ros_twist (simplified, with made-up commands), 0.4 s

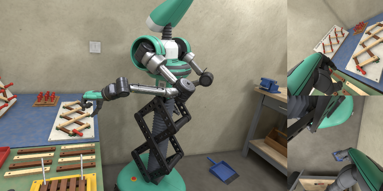R -55 -262 -18, -94 -18 -28, 29 -4 -95, 96, tips 15 -12 123, 21 106 124, 4 106 125, -13 107 122, -28 104 102. L 69 577 192, 32 16 -93, -91 -21 -35, 21, tips 15 -21 124, 15 -71 125, 6 -43 74, -10 -40 66, -21 -39 59. Base. Camera -534 1070 557, 51 -79 -34, -82 -56 9

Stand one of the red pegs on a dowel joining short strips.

right_twist: {linear: {x: 0.000, y: 0.000, z: 0.000}, angular: {x: 0.00, y: 0.00, z: 0.00}}
right_gripper: {position: 0.096}
right_thumb: {thumb_x: 0.000, thumb_y: 0.000, thumb_z: 0.000}
right_index: {index_x: 0.000, index_y: 0.000, index_z: 0.000}
right_middle: {middle_x: 0.000, middle_y: 0.000, middle_z: 0.000}
right_ring: {ring_x: 0.000, ring_y: 0.000, ring_z: 0.000}
right_little: {little_x: 0.000, little_y: 0.000, little_z: 0.000}
left_twist: {linear: {x: 0.048, y: -0.011, z: 0.008}, angular: {x: 0.37, y: -0.15, z: -0.61}}
left_gripper: {position: 0.016}
left_thumb: {thumb_x: -0.001, thumb_y: 0.001, thumb_z: 0.001}
left_index: {index_x: -0.001, index_y: -0.003, index_z: 0.001}
left_middle: {middle_x: 0.000, middle_y: 0.000, middle_z: 0.000}
left_ring: {ring_x: 0.000, ring_y: 0.000, ring_z: 0.000}
left_little: {little_x: 0.000, little_y: 0.000, little_z: 0.000}
cmd_vel: {linear: {x: 0.000, y: 0.000}, angular: {z: 0.000}}
